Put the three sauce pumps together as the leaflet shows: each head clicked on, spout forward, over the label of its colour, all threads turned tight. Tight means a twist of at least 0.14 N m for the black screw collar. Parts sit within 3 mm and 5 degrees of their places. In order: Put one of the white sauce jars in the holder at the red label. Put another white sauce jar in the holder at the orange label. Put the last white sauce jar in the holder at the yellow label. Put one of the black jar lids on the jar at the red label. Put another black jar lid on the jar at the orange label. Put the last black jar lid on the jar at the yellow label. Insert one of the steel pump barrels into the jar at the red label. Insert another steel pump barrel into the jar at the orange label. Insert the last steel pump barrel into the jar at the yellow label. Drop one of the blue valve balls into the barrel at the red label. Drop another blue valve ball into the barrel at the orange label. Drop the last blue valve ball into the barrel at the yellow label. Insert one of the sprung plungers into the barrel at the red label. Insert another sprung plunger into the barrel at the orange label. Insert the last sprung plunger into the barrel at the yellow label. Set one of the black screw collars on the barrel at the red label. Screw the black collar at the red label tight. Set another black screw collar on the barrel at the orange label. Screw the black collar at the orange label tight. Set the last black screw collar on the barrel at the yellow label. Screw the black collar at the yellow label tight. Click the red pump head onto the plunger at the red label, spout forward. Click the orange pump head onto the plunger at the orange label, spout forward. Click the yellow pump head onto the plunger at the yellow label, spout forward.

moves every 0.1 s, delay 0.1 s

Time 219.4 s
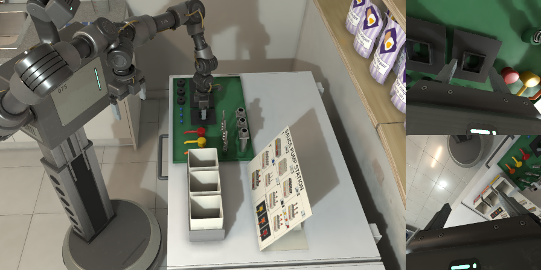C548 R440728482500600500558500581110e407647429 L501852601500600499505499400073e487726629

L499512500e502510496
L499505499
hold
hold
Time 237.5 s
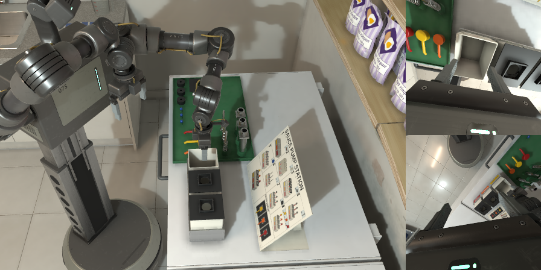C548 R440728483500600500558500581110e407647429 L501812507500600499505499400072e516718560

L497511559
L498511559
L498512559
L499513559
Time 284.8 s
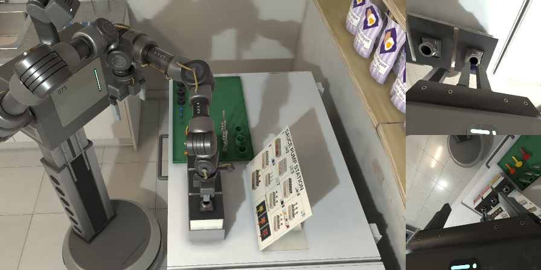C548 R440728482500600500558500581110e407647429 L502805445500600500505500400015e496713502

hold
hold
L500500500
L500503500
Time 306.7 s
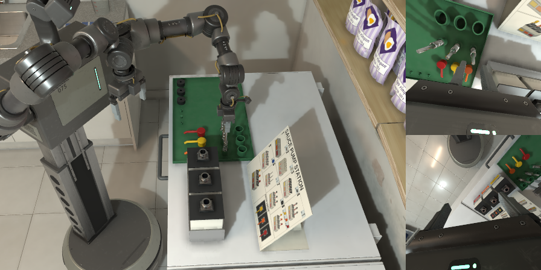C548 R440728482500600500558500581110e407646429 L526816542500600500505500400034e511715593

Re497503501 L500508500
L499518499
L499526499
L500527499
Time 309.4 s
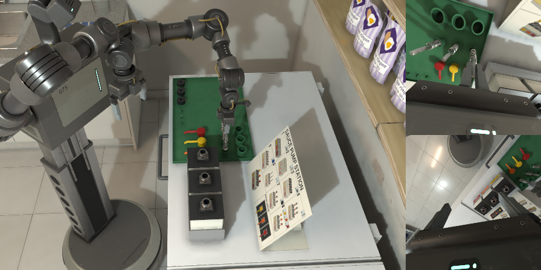C548 R440728483500600500558500581110e406647429 L526817541500600500505500400009e511718592

L494450474
L493452468
L492454466e504469473
L491455464e502462469
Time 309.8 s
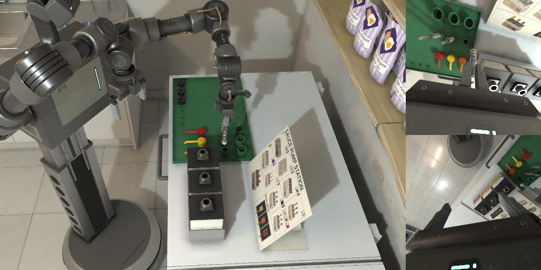C548 R440728482500600500558500581110e407647429 L523797531500600500505500400009e512707587

L491458463e500461465
L489467456e500468459
L488478450e501479452
L488487446e501489450
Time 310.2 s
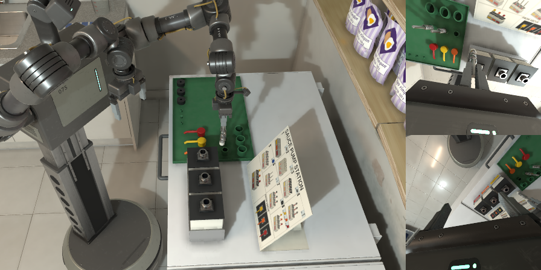C548 R440728483500600500558500581110e406647429 L519781514500600500505500400009e513692573

L488488444500500500500e498490447
L487490445e495491447
L487490446e489485447
L486491445e486487446
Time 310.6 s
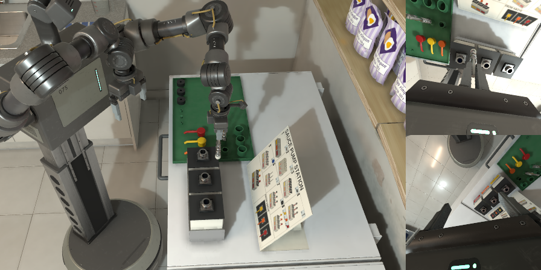C548 R440728482500600500558500581110e406647429 L514777491500600500505500400009e512687551

L487493445e485493447
L487497444
L488501444
L488505444
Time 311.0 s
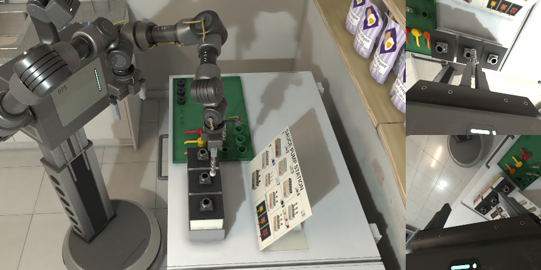C548 R440728482500600500558500581110e406647429 L508775468500600500505500400009e505684529

L488507447
L489507456
L491505468
L496503483
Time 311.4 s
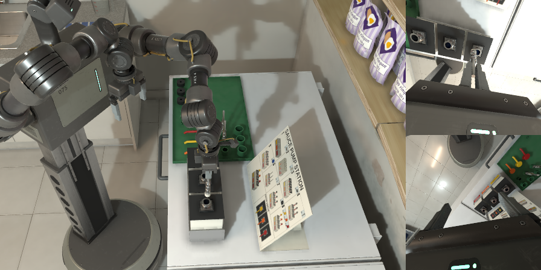C548 R440728482500600500558500581110e407647429 L503777448500600501505501400009e496689508

L499501495
hold
hold
hold
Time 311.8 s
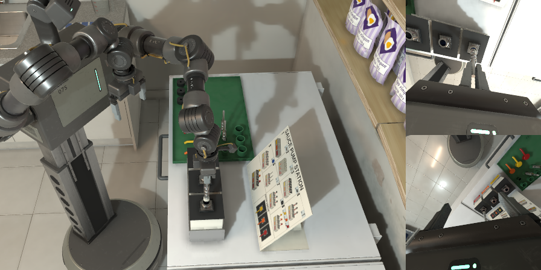C548 R440728482500600500558500581110e406647429 L503778445500600500505500400009e493690504

hold
hold
hold
hold
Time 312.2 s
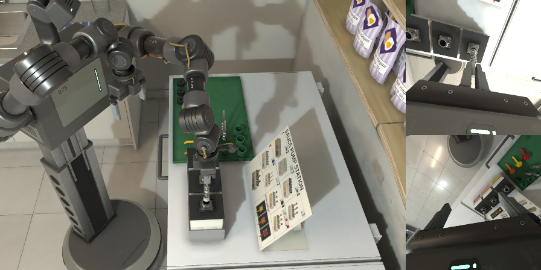C548 R440728482500600500558500581110e406647429 L503778445500600500505500400009e493690504

hold
L499505500
L498509500
L498512500
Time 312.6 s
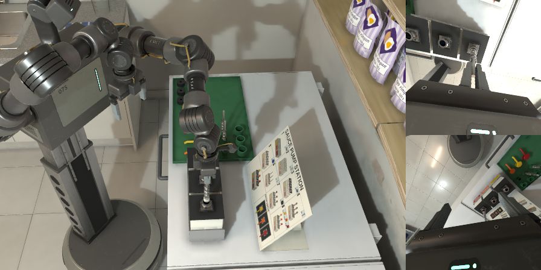C548 R440728482500600500558500581110e406647429 L503779445500600500505500400009e493691504

L500513501
L500521501
L500530500
L500538500
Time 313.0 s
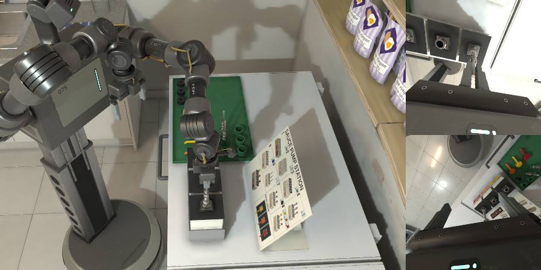C548 R440728482500600500558500581110e406647429 L502787445500600500505500400009e494695503

L500540500e501525495
L500539500e500524495
L499533500e500521496
L500523500
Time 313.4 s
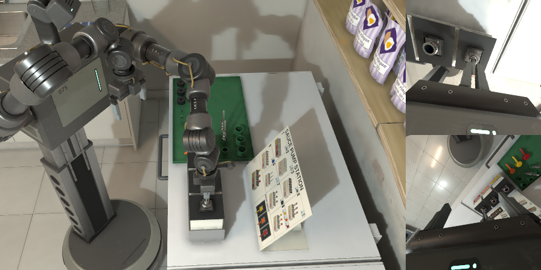C548 R440728482500600500558500581110e406647429 L502803445500600500505500400009e495705501

L500514500
hold
L499501501
hold
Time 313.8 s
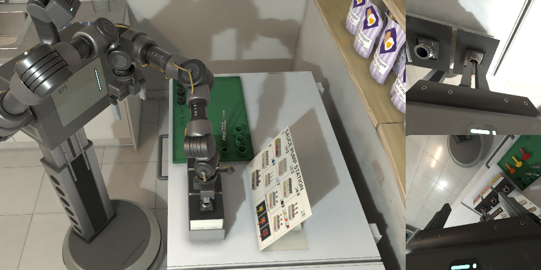C548 R440728482500600500558500581110e407647429 L502808445500600500505500400009e494710500

L500500500
hold
L500500500500500500517
hold
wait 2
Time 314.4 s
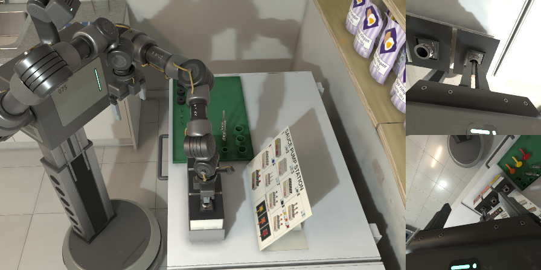C548 R440728482500600500558500581110e407647429 L502808445500600500505500400016e494710500

L500498500
L500487500
L500474501
L501460507
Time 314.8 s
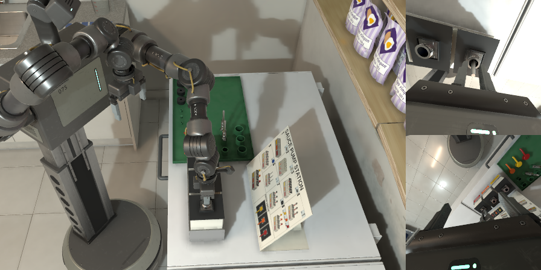C548 R440728482500600500558500581110e407647429 L502806445500600500505500400026e494709500

L502456516
L506471534
L509492549500500500508e525486545
L511507556e526495550
